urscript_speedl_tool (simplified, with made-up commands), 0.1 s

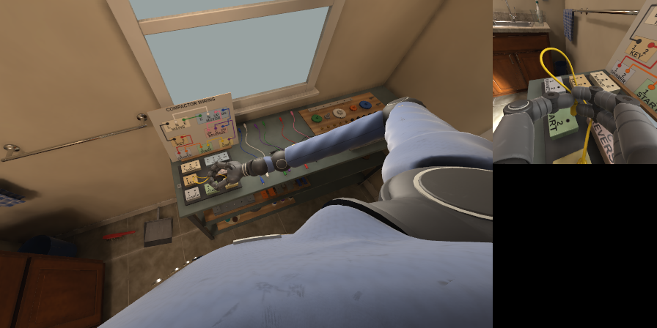R -180 784 402, -91 42 1, 1 0 100, 0, tips 0 -12 160, 15 4 160, -15 13 161. Base. Head -19 58. Camera 1734, 0 85 52, 100 0 0

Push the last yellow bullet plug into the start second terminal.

speedl(in_tool([-0.037, -0.045, -0.004, 0.00, 0.00, 0.00]), a=5)
rq_move(255)
set_thumb([0.000, 0.000, 0.000])
set_index([0.000, 0.000, 0.000])
set_middle([0.000, 0.000, 0.000])
set_base([0.000, 0.000, 0.00])
set_head([0.00, 0.00])
